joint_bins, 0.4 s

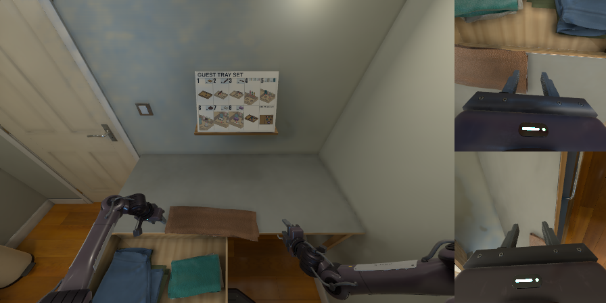R joints 45 59 -124 99 44 -35 -11, 419 -274 898, 77 5 -64, -64 -1 -77, 48. L joints 7 26 4 73 -71 -57 59, 453 342 880, 8 -9 -99, 4 100 -9, 46. Torso joints 937. Base. Head 0 43. Camera 142 -2 1653, 73 0 -69, 0 -100 0

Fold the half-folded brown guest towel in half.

127 128 127 129 131 128 126 112 126 128 129 131 127 129 129 106 128 171 103 128 128 128
